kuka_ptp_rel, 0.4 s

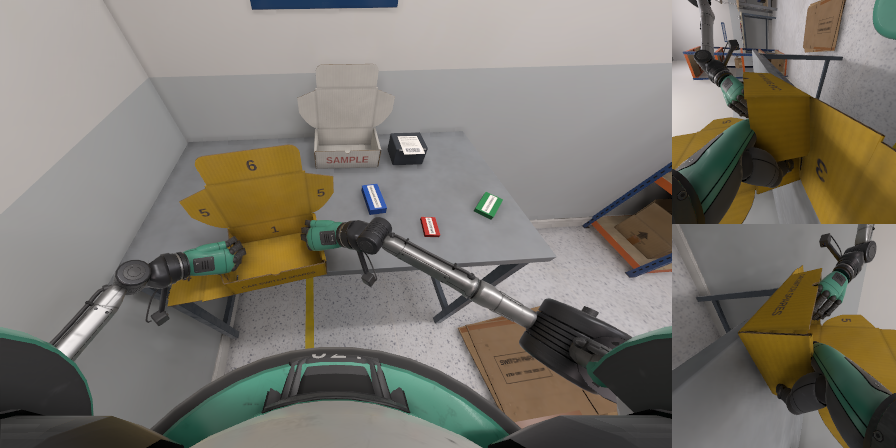R joints 27 29 -58 101 42 -36 -64, 444 46 882, 67 14 -73, -20 98 0, 4, tips 14 42 121, 20 61 125, 4 63 124, -12 63 121, -28 63 109. L joints -27 41 7 112 88 -43 -125, 391 275 880, 75 -1 -66, 2 100 1, 0, tips 17 -42 123, 21 -54 126, 3 -50 126, -13 -47 122, -27 -49 108. Torso joints 367. Base. Head 0 52. Camera 85 -1 1417, 60 0 -80, 0 -100 0

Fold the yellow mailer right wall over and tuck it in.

R: PTP_REL {A1 -0.14, A2 -0.42, A3 -0.68, A4 -1.94, A5 0.48, A6 1.65, A7 -1.04}
R: GRIP(0.0)
R: SET_thumb({thumb_x -1.7, thumb_y -6.2, thumb_z 4.6})
R: SET_index({index_x 0.1, index_y 1.6, index_z 0.7})
R: SET_middle({middle_x -0.2, middle_y 1.2, middle_z 0.2})
R: SET_ring({ring_x -0.2, ring_y 1.8, ring_z 0.9})
L: PTP_REL {A1 0.27, A2 0.07, A3 -0.17, A4 -0.16, A5 -0.07, A6 -0.03, A7 0.15}
